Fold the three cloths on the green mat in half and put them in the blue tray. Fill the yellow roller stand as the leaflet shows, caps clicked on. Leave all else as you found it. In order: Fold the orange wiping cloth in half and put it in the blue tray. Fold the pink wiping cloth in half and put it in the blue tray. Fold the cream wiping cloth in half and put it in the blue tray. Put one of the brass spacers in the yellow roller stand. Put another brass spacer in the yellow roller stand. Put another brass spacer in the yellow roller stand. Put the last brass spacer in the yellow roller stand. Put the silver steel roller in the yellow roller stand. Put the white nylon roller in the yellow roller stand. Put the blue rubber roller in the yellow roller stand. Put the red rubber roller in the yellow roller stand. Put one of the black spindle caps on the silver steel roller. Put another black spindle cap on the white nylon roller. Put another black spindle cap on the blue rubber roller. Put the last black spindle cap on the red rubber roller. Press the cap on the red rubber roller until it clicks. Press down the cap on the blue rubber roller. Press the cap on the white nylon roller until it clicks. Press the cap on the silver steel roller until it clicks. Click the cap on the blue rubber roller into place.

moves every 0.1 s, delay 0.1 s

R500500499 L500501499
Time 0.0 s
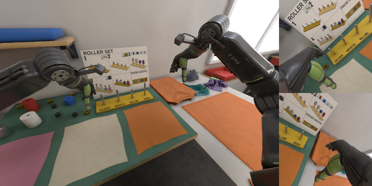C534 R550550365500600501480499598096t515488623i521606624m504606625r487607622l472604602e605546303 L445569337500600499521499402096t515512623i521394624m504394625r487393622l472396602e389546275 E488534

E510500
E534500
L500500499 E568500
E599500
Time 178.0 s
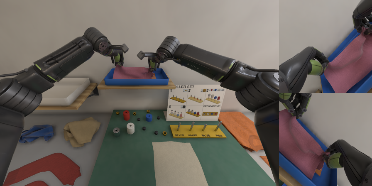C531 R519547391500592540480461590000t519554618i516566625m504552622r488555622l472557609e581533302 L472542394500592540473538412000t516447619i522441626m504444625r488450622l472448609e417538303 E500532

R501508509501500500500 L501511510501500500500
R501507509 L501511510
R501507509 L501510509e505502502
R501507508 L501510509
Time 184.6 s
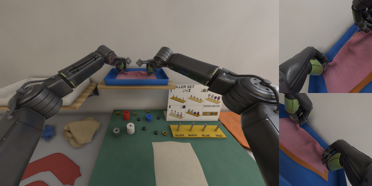C531 R518555401500591541480460589009t515536624i521560625m504560625r488559621l473562609e576537305 L473556409500591541473539412000t516447619i522441626m504444625r488450622l472448609e426544307 E500532

R500501508t500497501
R500500509t500498501
R500501510
R500502510
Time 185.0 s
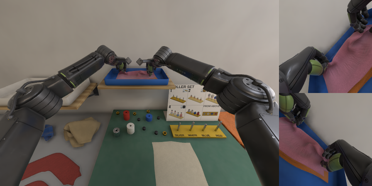C531 R518555405500591541479460589013t515533624i521560625m504561625r488561622l472563609e571538306 L473556409500591541473539412000t516447619i522441626m504444625r488450622l472448609e426544308 E500532

R501502509
R500502508
R500502508
R500503507
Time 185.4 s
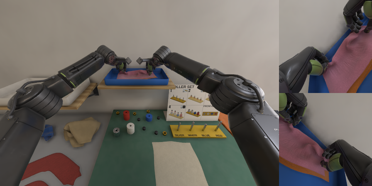C531 R518555409500591541479460589013t515533624i521560625m504561625r488561622l472563609e567538307 L473556409500591541473539412000t516447619i522441626m504444625r488450622l472448609e426544308 E500532

R501503507
R501503507t500498500
R501504507
R501504505
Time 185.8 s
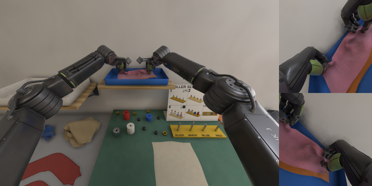C531 R518555412500591541479460589013t515533624i521560625m504561625r488561622l472563609e563539308 L473555409500591541473539412000t516447619i522441626m504444625r488450622l472448609e426544308 E500532

R500503503
R500503502
Ri500501501
hold
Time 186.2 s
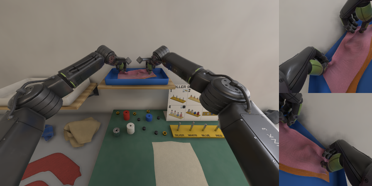C531 R518555414500591541479460589013t515533624i521561626m504561625r488561622l472563609e561539308 L473556409500591541473539412000t516447619i522441626m504444625r488450622l472448609e426544308 E500532

Rt501499501i501501501
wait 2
R501500500i500501500
R502497499
R502493498
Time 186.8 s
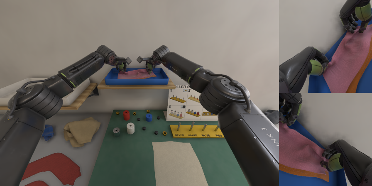C531 R518554413500591540480460590014t516532625i521561626m504561625r488561622l472563609e561539308 L473556409500591540473539412000t516447619i522441626m504444625r488450622l472448609e426544308 E500532

R502490498i500500499
R502489497t500500499
R502490496
R503490495
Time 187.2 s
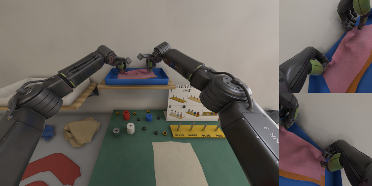C531 R519550413500591541479460589014t516532624i521561625m504561625r488561622l472563609e560537307 L473556409500591541473539412000t516447619i522441626m504444625r488450622l472448609e426544307 E500532

R504490495t499501500
R503491493
R502492491
R503492490
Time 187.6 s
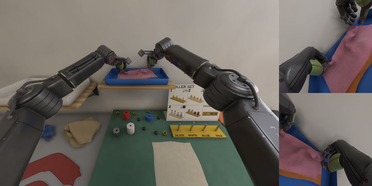C531 R520546410500591541479460589013t515533624i521561625m504561625r488561622l472563609e563535306 L473556409500591541473539412000t516447619i522441626m504444625r488450622l472448609e426544307 E500532

R503492490
R502495491
R501497493
hold
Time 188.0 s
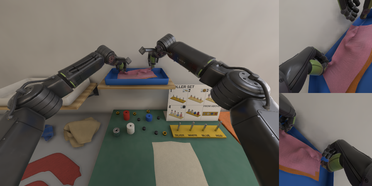C531 R521543407500591541479460589013t515533624i521561625m504561625r488561622l472563609e567533305 L473556409500591541473539412000t516447619i522441626m504444625r488450622l472448609e426544307 E500532

hold
hold
R499504500
R498507501
R498510502
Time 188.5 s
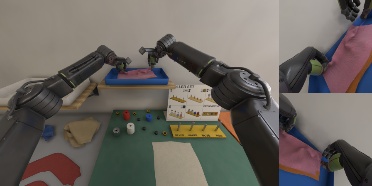C531 R521544408500591541479460589013t515533624i521561625m504561625r488561622l472563609e567533306 L473556409500591541473539412000t516447619i522441626m504444625r488450622l472448609e426544307 E500532

R498512503
R497512503
R497511502
R498510501
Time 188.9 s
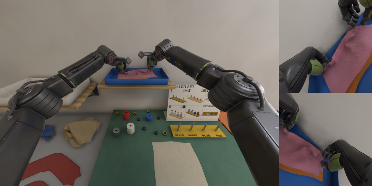C531 R519549410500591541480460589013t515533624i521561625m504561625r488561622l472563609e565536307 L473556409500591540473539412000t516447619i522441626m504444625r488450622l472448609e426544307 E500532

R500509500
R500508499
R500508499
R500507499
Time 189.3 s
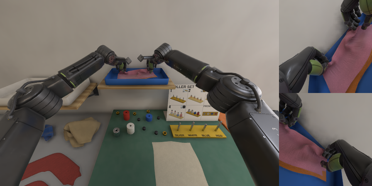C531 R519553410500591541479460589013t515533624i521561625m504561625r488561622l472563609e566538307 L473556409500591541473539412000t516447619i522441626m504444625r488450622l472448609e426544307 E500532

R500506499
R500506498
R501506498
R501505498
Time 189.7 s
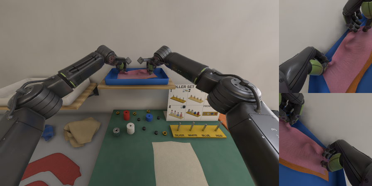C531 R519555410500591541479460589012t514534624i522561625m504561625r488561622l472563609e567539307 L473556409500591541473539412000t516447619i522441626m504444625r488450622l472448609e426544307 E500532

Rt501498501i499499501
hold
R500504500t501497501
Rt501496501
Ri500498499
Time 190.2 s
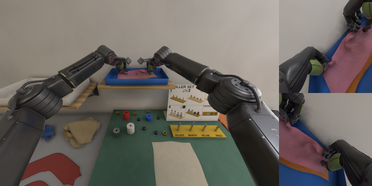C531 R519555410500591541479460589011t515535624i521561626m504561625r488561622l472563609e567539307 L473556409500591541473539412000t516447619i522441626m504444625r488450622l472448609e426544308 E500532

Rt501496501
hold
Rt501495501
R500504497
R500505495i501500500
R501504493t502494501
R500504491
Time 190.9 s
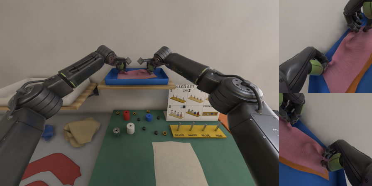C531 R519555409500591541480460589010t515536624i521561625m504561625r488561622l472563609e569538307 L473556409500591540473539412000t516447619i522441626m504444625r488450622l472448609e426544307 E500532

R500504491t501492502
R500504491
R500504491t500491502
R501504491
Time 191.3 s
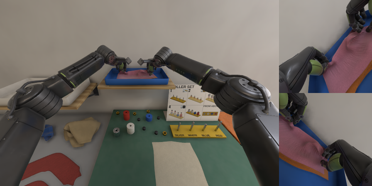C531 R519555406500591541480459589010t516535624i521561625m504561625r488561622l472563609e572538306 L473556409500591541473539412000t516447619i522441626m504444625r488450622l472448609e426544308 E500532

R501504491t500490502
R500504491t499490502
R500504491t499490502i499500499
R500505490t499490502
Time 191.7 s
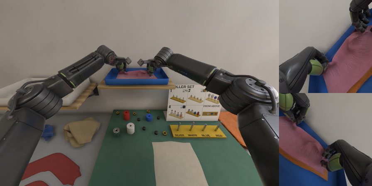C531 R519555403500591541480459589011t516534624i521561625m504561625r488561622l472563609e576537305 L473556409500591541473539412000t516447619i522441626m504444625r488450622l472448609e426544308 E500532

R500505490t499489502
R501505491
R501505491t500492502i500502501r500498500l500498500
R501505491t500502499i501500500m500499499r500495500l500496500
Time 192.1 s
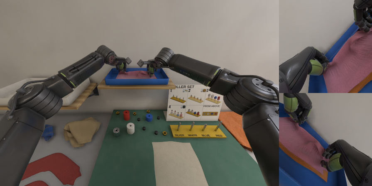C531 R519555399500591542480459589012t515534624i520561625m504561625r488561622l472563609e578537304 L473556409500591541473539412000t516447619i522441626m504444625r488450622l472448609e426544308 E500532

R500505491t501507498i500497499m500498499l500496500
R500504491t501507498i500496499m500497499
R501503493t501507498i500496499
R500501495t500503500
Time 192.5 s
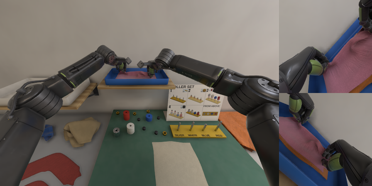C531 R519556396500591541480460589002t516542622i521559624m504559624r488557622l472559609e581537303 L473556409500591540473539412000t516447619i522441626m504444625r488450622l472448609e426544307 E500532

R500500496t500499500r500499500l500499500
Rt500496502i500501501
Rt500495502m500500501l500498500
Rt499495502i500502501
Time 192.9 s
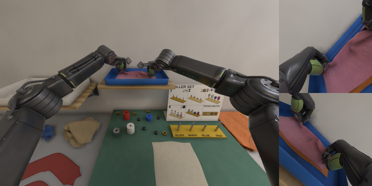C531 R519556395500591541480460589001t516542622i521558625m504558624r488556622l472558609e581537303 L473556409500591541473539412000t516447619i522441626m504444625r488450622l472448609e426544307 E500532

R500501499i500501500r500499500
Rr500498500l500499500
R500501499499500500500
R500501500496500500500t499495501r500501500l500501500
R500501500493500500500t499492502i500502501m500503501r500505500l500505500
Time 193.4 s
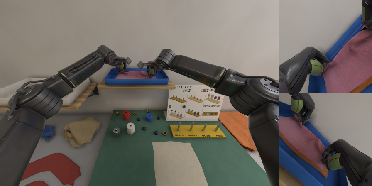C531 R519556395500592540480461590002t516541623i521559625m504558625r488554622l472556609e580536303 L473556409500591541473539412000t516447619i522441626m504444625r488450622l472448609e426544308 E500532

R500501501492500500500t499491502i500503501m500504500r500508500l500507500
R500501501492500500500t500489502i500504501m500505500r500508500l500507500
R500502501493500500500t500488502m500503500l500505500
R501502501494500500500t500486502i500505500m500504500r500504500l500505500
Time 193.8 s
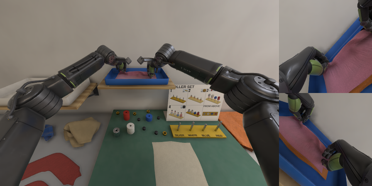C531 R519556395500596529480472594010t515537623i521562625m504562625r488563622l472564609e575535305 L473556409500591541473539412000t516447619i522441626m504444625r488450622l472448609e426544307 E500532

R500502502495500500500t500485502i500505500
R500502502496501500500t500484502i500505500m500504500r500504500l500504500
R500503502496501499500t499484501
R500503502496500499500t500483501i500506500m500504500r500505500l500504500
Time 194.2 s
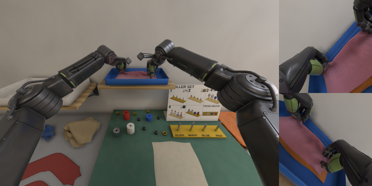C531 R519555396500598522480479596022t515529624i521566625m504566625r488567622l472569609e570535306 L473556409500591541473539412000t516447619i522441626m504444625r488450622l472448609e426544308 E500532

R500504502497500500500t499484501
R500504502498500500500t500485501i500507500m500505500r500504500l500505500
R500504502498500500500t499487501
R500504502498500500500t500486500i500504500m500505500r500504500l500505500
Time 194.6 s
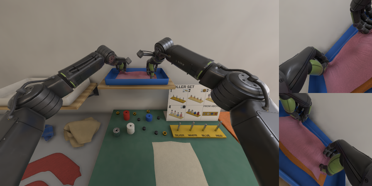C531 R518555398500599517480483596038t515519624i521573625m504571625r488572622l472574610e566534306 L473556409500591541473539412000t516447619i522441626m504444625r488450622l472448609e426544308 E500532

R500504502i500501500m500503500
R500504502t500487500i500503500m500504500r500505500l501504500
R500504502499500500500i500502500
R500504502t499489500i500504500m500505500r500505500l500504500
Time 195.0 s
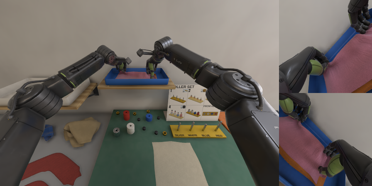C531 R518555399500599515480485597049t515512624i521577625m504576625r488577622l473579610e562534307 L473556409500591541473539412000t516447619i522441626m504444625r488450622l472448609e426544308 E500532

R500504502t499491500
R501504502500500499500t499490499i500505500m500505500r500504500l500505500
R501504502t499492500i500506500
R500504502t499491499i500509500m500504500r500504500l500504500
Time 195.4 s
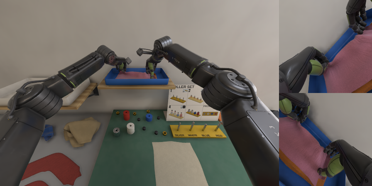C531 R518555400500599514479487597057t515507624i521578625m504581625r488581622l472584610e559534307 L473556409500591541473539412000t516447619i522441626m504444625r488450622l472448609e426544308 E500532

R501503502t499492500i500510500m500504500
R501503502t499491499i500510500m500506500r500505500l500502500
R500503502t499493500i500503500l500503499
R500503502t499492499i500501500m500504500r500505500l501503499
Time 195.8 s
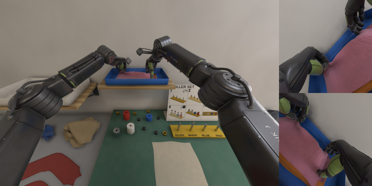C531 R518555401500599513479487597071t515502624i521590625m504587625r488586622l472588610e557534307 L473556409500591540473539412000t516447619i522441626m504444625r488450622l472448609e426544307 E500532

R500503502l500503499
R500503502t499493499i500502500m500504500r500504500l500503499
R501502502t499495500l500503499
R501502502t499494500i500504500m500504500r500504500l500504499
